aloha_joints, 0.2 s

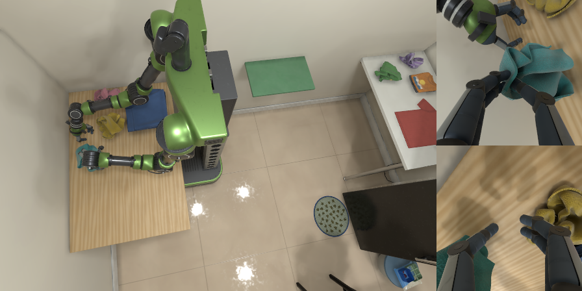R joints -7 26 65 31 -65 126, 662 -94 92, 0 0 -100, -58 -82 0, 36, tips 0 -27 146, 12 26 147, -12 26 147. L joints -9 11 99 8 -97 -31, 630 59 206, 62 -55 -57, -42 38 -82, 0, tips 0 7 146, 12 -5 147, -12 -8 148. Torso joints 728. Base. Camera 57 497 1524, -13 -27 -95, -98 17 9
[-0.151, 0.194, 1.730, 0.143, -1.688, -0.542, 0.00, 0.000, 0.007, 0.146, 0.012, -0.005, 0.147, -0.012, -0.008, 0.148, -0.129, 0.458, 1.127, 0.547, -1.131, 2.192, 0.29, 0.000, -0.027, 0.146, 0.012, 0.026, 0.147, -0.012, 0.026, 0.147, 0.728, 0.000, 0.000, 0.000]

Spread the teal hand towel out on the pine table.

[-0.126, 0.148, 1.892, 0.167, -1.774, -0.527, 0.00, 0.000, -0.026, 0.124, 0.012, 0.020, 0.132, -0.012, 0.021, 0.131, -0.129, 0.458, 1.127, 0.546, -1.130, 2.192, 0.29, 0.000, -0.027, 0.146, 0.012, 0.026, 0.147, -0.012, 0.026, 0.147, 0.728, 0.000, 0.000, 0.000]
